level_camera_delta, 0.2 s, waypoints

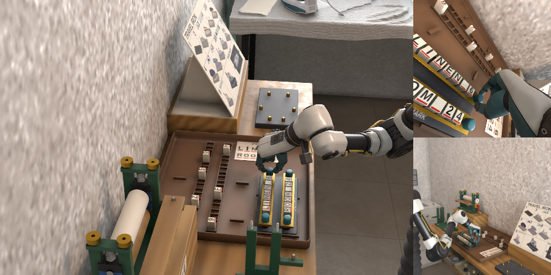R 169 962 1341, 4 95 30, -99 0 14, 7, tips 14 32 124, 15 64 126, 7 45 63, -10 42 56, -22 41 51. Base. Camera 1874, 0 54 84, 100 1 0

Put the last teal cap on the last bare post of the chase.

R499489501493504504506t500494500i500504500m500500501r500500500l501500500 B500500500
